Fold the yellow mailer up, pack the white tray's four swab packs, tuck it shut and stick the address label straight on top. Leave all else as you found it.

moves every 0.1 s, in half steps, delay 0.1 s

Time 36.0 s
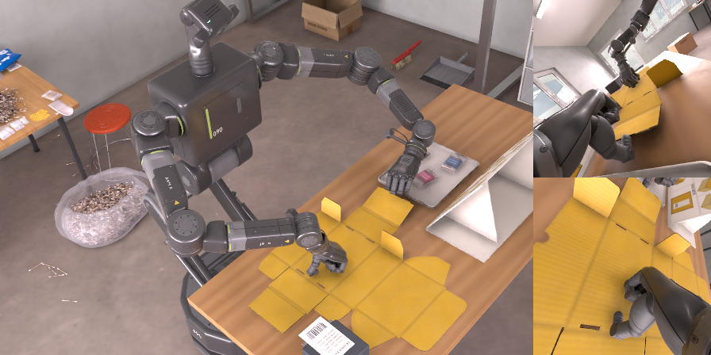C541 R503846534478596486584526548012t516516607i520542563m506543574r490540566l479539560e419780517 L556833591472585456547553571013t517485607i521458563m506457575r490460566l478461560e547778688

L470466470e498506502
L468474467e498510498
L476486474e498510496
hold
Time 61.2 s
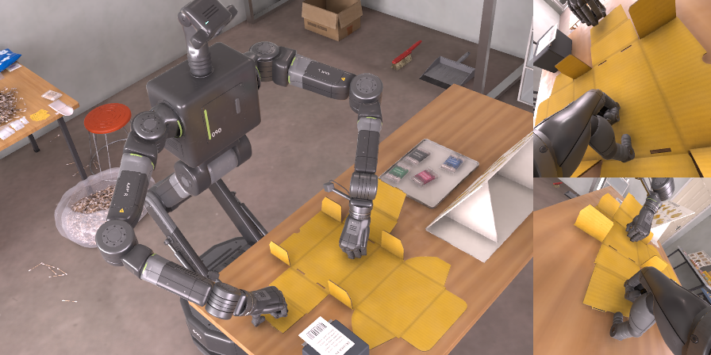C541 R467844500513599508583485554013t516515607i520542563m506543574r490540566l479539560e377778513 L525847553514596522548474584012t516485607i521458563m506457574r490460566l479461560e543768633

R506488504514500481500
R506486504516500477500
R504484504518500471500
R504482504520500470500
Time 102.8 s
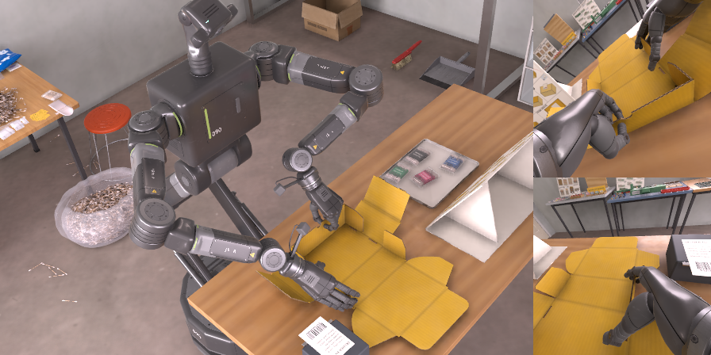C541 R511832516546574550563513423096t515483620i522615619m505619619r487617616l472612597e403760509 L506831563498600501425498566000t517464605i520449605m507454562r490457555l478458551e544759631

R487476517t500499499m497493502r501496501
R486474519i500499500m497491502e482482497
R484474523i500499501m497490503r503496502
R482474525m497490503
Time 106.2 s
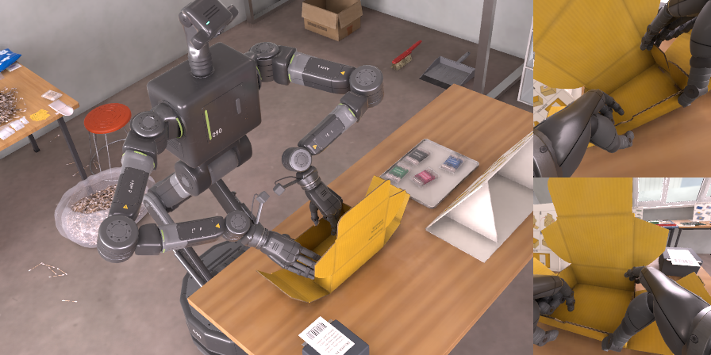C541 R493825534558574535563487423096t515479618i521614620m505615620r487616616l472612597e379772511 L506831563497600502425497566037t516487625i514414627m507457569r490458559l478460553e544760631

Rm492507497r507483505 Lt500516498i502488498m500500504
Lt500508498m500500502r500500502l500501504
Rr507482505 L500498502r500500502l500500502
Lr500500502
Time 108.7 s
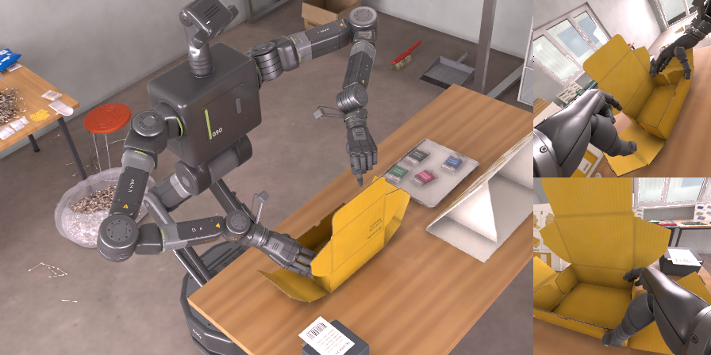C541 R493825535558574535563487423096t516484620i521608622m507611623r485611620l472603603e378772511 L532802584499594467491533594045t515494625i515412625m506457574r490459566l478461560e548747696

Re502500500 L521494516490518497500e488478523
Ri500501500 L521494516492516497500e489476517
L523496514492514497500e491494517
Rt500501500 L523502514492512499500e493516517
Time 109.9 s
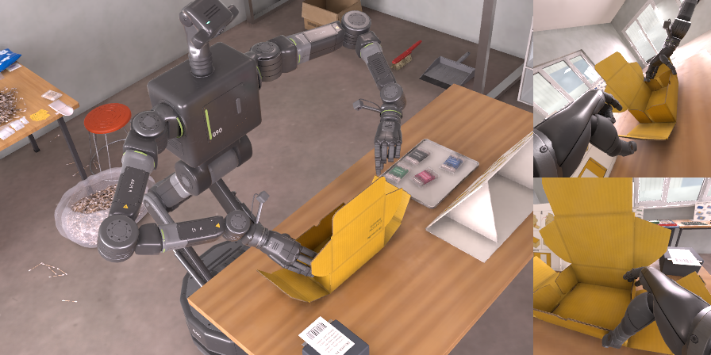C541 R493825535558574535563487423096t515482620i521609622m507611623r485610620l472603603e378773511 L550807595485585450521552583045t515494625i515412625m506457574r490459566l478461560e542757708

L537528517488514503500
L533528519488512503500
L535530519490514503500
L539544519496516500500e500558472
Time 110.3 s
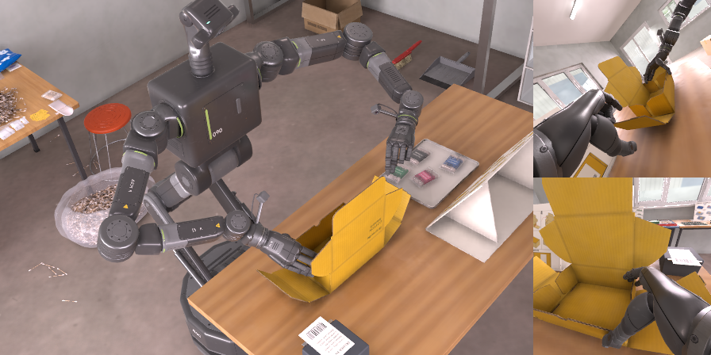C541 R493825535558574535563487423096t515482620i521609622m507611623r485610620l472603603e378773511 L557813599477579444528561574045t515494625i515412625m506457574r490459566l478461560e542766706

L541562519502516496500e501564462
L525570514515512491500e501550468
L504562500527506486500e502522480
L485552485531502484500
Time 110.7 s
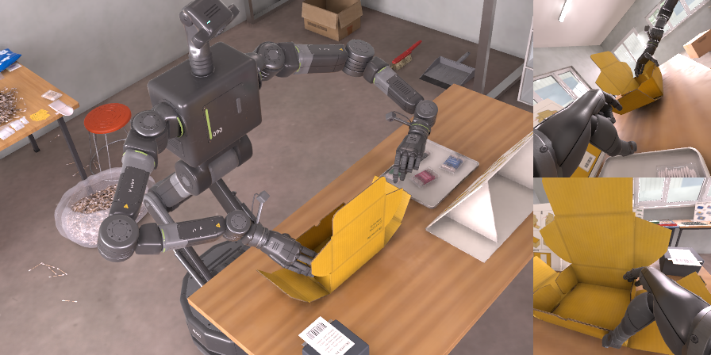C541 R493825535558574535563487423096t515482620i521609622m507611623r485610620l472603603e378772511 L564826602475583451538556574045t515494625i515412625m506457574r490459566l478461560e542778700

L474542474529502484500
L461526463519504489500
L453508454504504496500
L459498461487506507500t501500500
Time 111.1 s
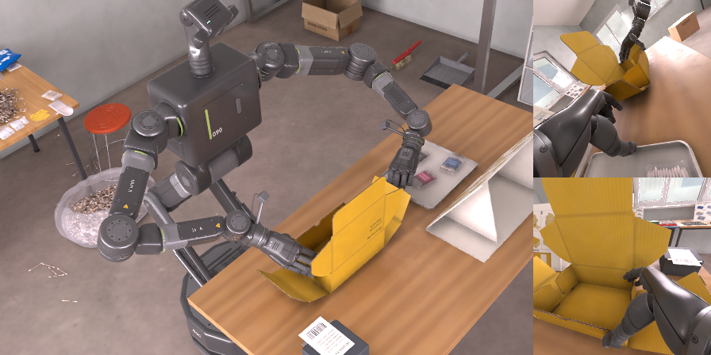C541 R493825535558574535563487423096t515482620i521609622m507611623r485610620l472603603e378772511 L558834597481592466543539581045t514495625i515412625m506457574r490459566l478461560e544779696

L472494474475506514500
L481494480466504519500
L483492481464504519500e477558486
L478482474473508516500t501500500e477558480
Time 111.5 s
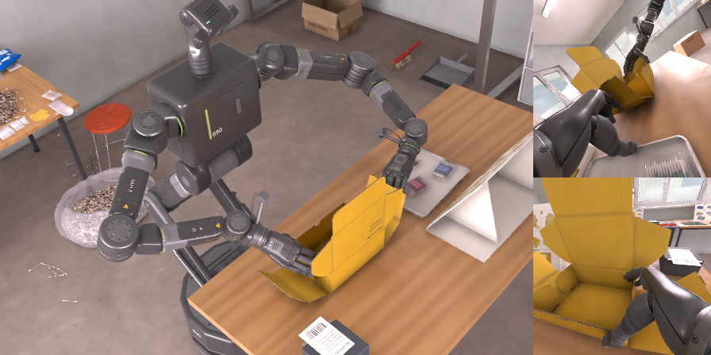C541 R493825535558574535563487423096t515482620i521609622m507611623r485610620l472603603e378772511 L552833591471582451542557571045t515494624i515412625m506457574r490459566l478461560e542785693

L469470465483510511500e484548473
L461464457492512505500
L456466450496514504500
L452474448498516502500i500499500
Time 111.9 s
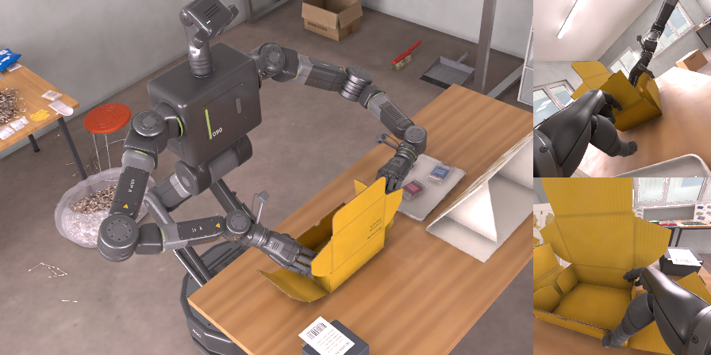C541 R493825535558574535563487423096t515482620i521609622m507611623r485610620l472603603e378772511 L545827583462574445543567561045t515495624i515413625m506457574r490459566l478461560e539794688

L450484446500516500500
L452496448500516500500
L454504450500516500500t499500500
L456510452500512500500i500499500
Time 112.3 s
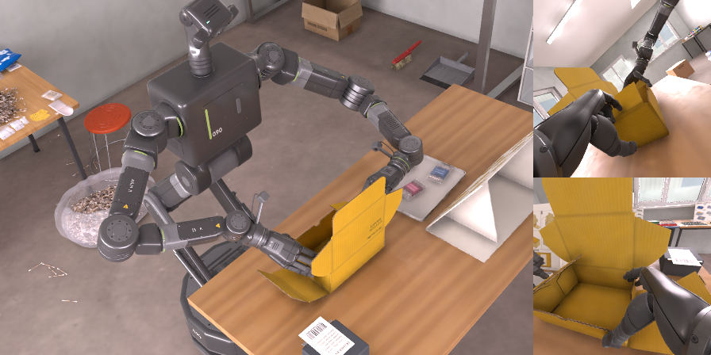C541 R493825535558574535563487423096t515482620i521609622m507611623r485610620l472603603e378772511 L535824572455574450549567555046t515495624i515412625m506457574r490459566l478461560e540796677

L461514459500506498500e497508462
L474510474500504498500
hold
hold
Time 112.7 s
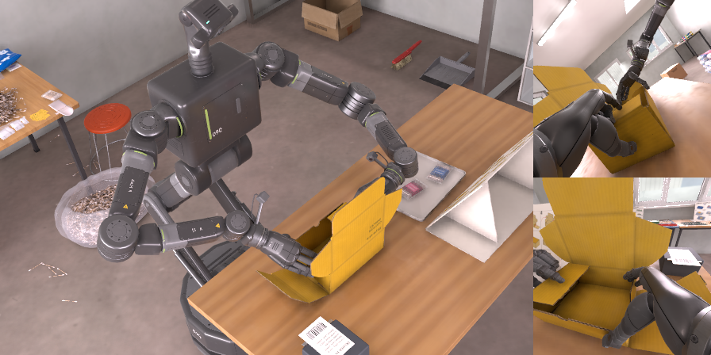C541 R493825535558574535563487423096t515482620i521609622m507611622r485610620l472603603e378772511 L529826565453574452552567552046t515495624i515411625m506457572r490459566l478461560e539798669

Lm500499503
Lt500499500
L496502496504510498500t500493500m500500503
L495500492506522496500t500489500
L497498492507520492500t500489500
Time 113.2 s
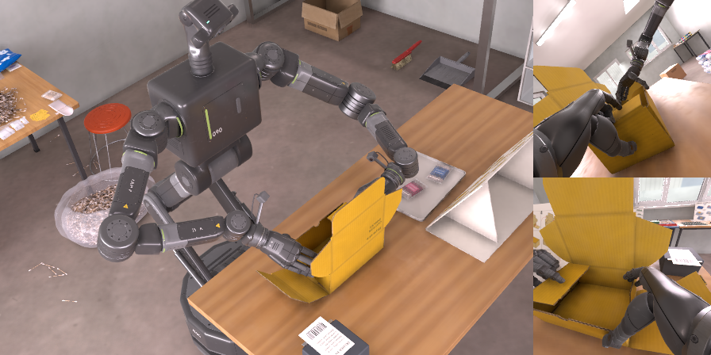C541 R493825535558574535563487423096t515482620i521609622m507611622r485610620l472603603e378772511 L529826565452575454554566552044t515493624i515410625m506457572r490459566l478461560e540798667

L498498498507508492500t501495500i501509500m500500501r500500499l500500499
L500496502507502492500t500497500r500500498l501500498
L502494504507500492500t500496499i501510500m500500499
L504494504507500492500t500493499i500508500m500500498r500500498
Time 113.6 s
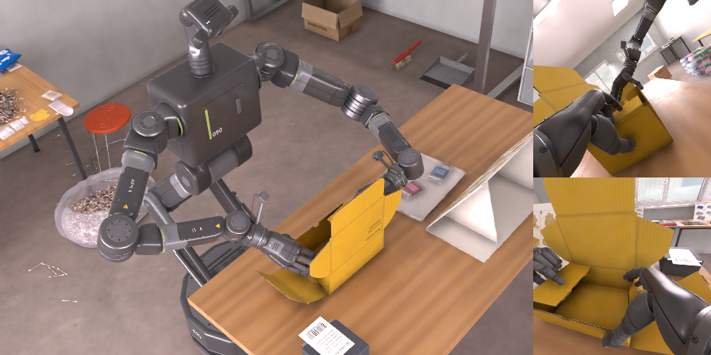C541 R493825535557574535563487423096t515482620i521609622m507612622r485609620l472603603e378772511 L528826564452579462562561550038t515489625i515415625m506457573r490459565l479461559e541795662

L504494504505500492500t500492499
L502494502505500492500t500492500i500506500l500499499
L502494502507500492500t500493500i500507500
L502494502507500492500t500493500i501507500
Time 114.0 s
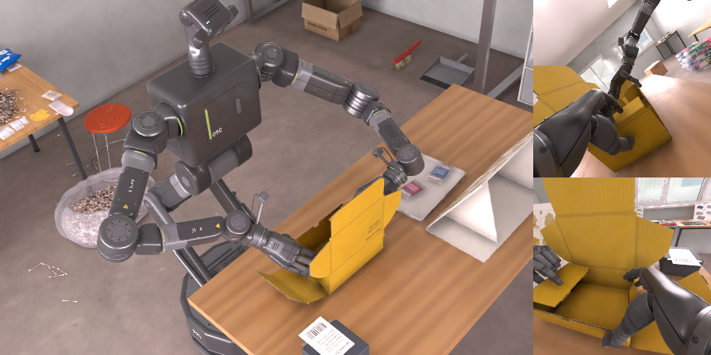C541 R493825535558574535563487423096t515482620i521609622m507612622r485609620l472603603e378772511 L529825565457583465565556552031t515484624i515419625m506457571r490459564l479461558e542793663

L502494504505500492500t500493499i501507499
L502496504504500494500t500493499i500507499
L502498504504500494500t500493499i500507499
L500508502507500491500
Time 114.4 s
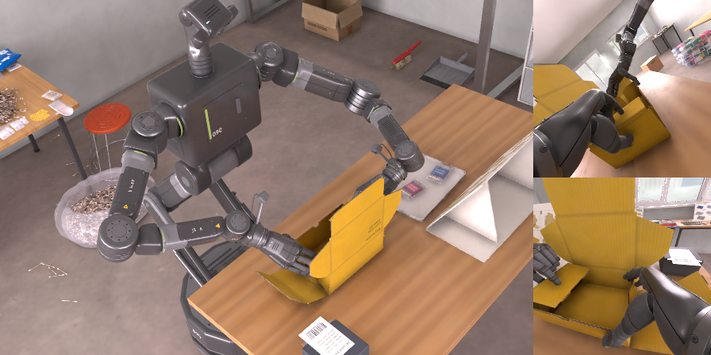C541 R493825535558574535563487423096t515482620i521609622m507612622r485609620l472603603e378772511 L530824565461586469567550554025t515480624i515424625m506457571r490459563l479460557e543791663

L500520500511500485500t501494499i501506499
L496524498516500481500i501506500e509480489
L492522495520500477500t500496500i500506500
L492518497522500474500t500496500
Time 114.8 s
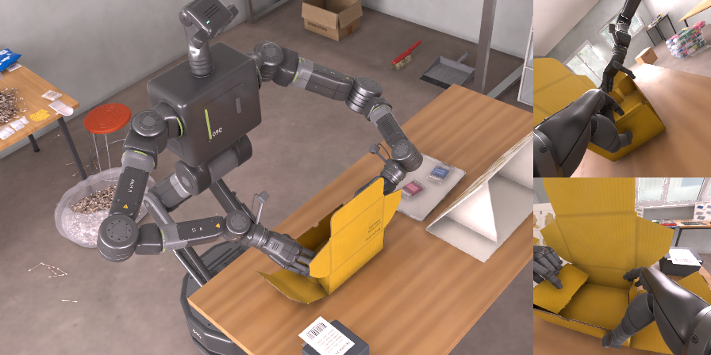C541 R493825535557574535563487423096t515482620i521609622m507612622r485609620l472603603e378772511 L530827565469592476572539558018t515476623i516428625m506457570r490459563l479460557e545788662

L492520497522500474500t500495500i500505499
L494518500515500483500t500495499
Lt500495499i501504499
Li500504500m500500504
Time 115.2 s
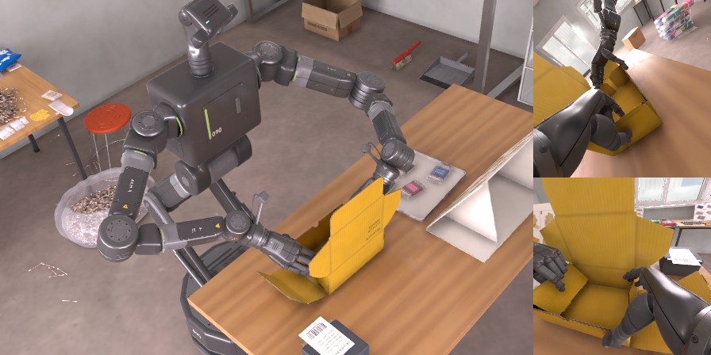C541 R493825535558574535563487423096t515482620i521609622m507612622r485609620l472603603e378772511 L529829565486598488577519562014t516473624i515432624m506457567r490459563l479460557e547783658

Lt499494499i500505499r500500499
Lt500493499i501506499
Lt500491499i501507499m500500503l500500499
Lt500489498i501507499r500500499
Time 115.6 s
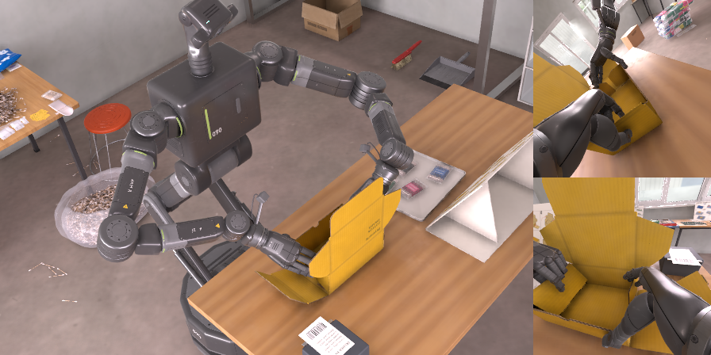C541 R493825535557574535563487423096t515482620i521609622m507612622r485610620l472603603e378772511 L530829565487598488577518562012t516472623i516434624m506456567r490459563l479460557e547782658

Lt500488497i500508498
Lt501487497i501509498m500500502r500499499l500500499
Lt500486496i501510497m500500501r500499498l500500498
L500512504500502502500t501484496i502510497
